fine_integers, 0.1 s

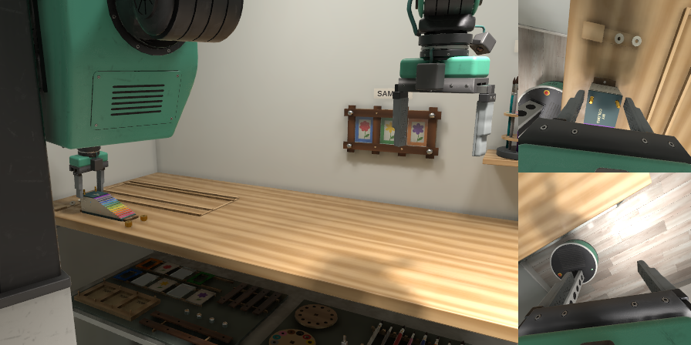R 362 -449 321, 0 0 -100, 0 -100 0, 110. L 232 616 67, -2 12 -99, 95 32 2, 68. Base. Camera -257 -757 424, 64 73 -22, 75 -66 -1
36241,-44863,32120,-31407,-7,30,11000,23215,61608,6744,-17831,-24754,-1279,6847,0,0,0

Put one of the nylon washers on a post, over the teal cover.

36260,-44872,32097,-31402,-7,17,11000,23305,61650,7055,-17833,-24766,-1393,6847,-4,-2,-1
